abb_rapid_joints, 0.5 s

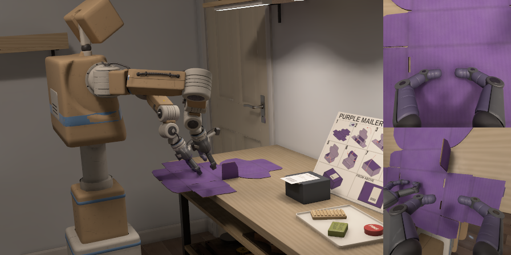R joints 88 37 -115 113 -38 -26 -116, 418 -153 927, 37 33 -87, 8 -94 -33, 40, tips 0 -29 130, 0 28 130. L joints 76 -8 -119 73 -54 -36 -103, 444 29 840, 50 -3 -86, -6 -100 1, 23, tips 0 22 125, 0 -17 126. Torso joints 586. Base. Camera -341 -1933 1458, 36 91 -19, 93 -37 -6
T_ROB_R: MoveAbsJ [88.0,36.9,-114.9,112.5,-38.2,-25.7,-116.3], vmax, fine, tool0;
T_ROB_R: g_MoveTo 39.7;
T_ROB_R: Set_thumb [0.0,-28.7,129.6];
T_ROB_R: Set_index [0.0,27.6,130.5];
T_ROB_L: MoveAbsJ [75.6,-7.6,-118.8,73.3,-53.5,-36.4,-102.7], vmax, fine, tool0;
T_ROB_L: g_MoveTo 22.6;
T_ROB_L: Set_thumb [0.0,21.9,125.4];
T_ROB_L: Set_index [0.0,-17.3,125.7];
Set_torso [586.1];
Set_base [0.0,0.0,0.0];

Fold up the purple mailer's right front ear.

T_ROB_R: MoveAbsJ [78.2,45.9,-116.8,110.1,-32.5,-6.6,-123.0], vmax, fine, tool0;
T_ROB_R: Set_thumb [0.0,-28.5,130.2];
T_ROB_R: Set_index [0.0,27.1,130.4];
T_ROB_L: MoveAbsJ [74.8,-7.7,-119.8,72.3,-52.5,-36.2,-103.7], vmax, fine, tool0;
T_ROB_L: g_MoveTo 33.1;
T_ROB_L: Set_thumb [0.0,25.4,129.4];
T_ROB_L: Set_index [0.0,-24.4,130.3];
Set_base [-0.1,0.1,0.0];
